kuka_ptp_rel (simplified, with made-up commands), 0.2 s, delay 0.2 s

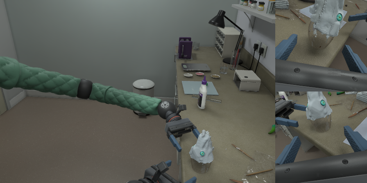R joints 64 3 -79 71 -96 12 -22, 871 403 66, 33 92 -20, 94 -34 0, 96. L joints 19 60 -17 86 122 -38 114, 859 573 58, 75 -61 -27, -63 -77 0, 100. Torso joints 579. Camera 1027 -188 650, -43 80 -43, 88 47 0

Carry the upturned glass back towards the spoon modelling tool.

R: PTP_REL {A1 -0.35, A2 0.46, A3 0.49, A4 0.81, A5 -1.54, A6 0.44, A7 1.20}
L: PTP_REL {A1 -0.05, A2 -0.02, A3 0.05, A4 0.00, A5 0.03, A6 -0.03, A7 -0.04}
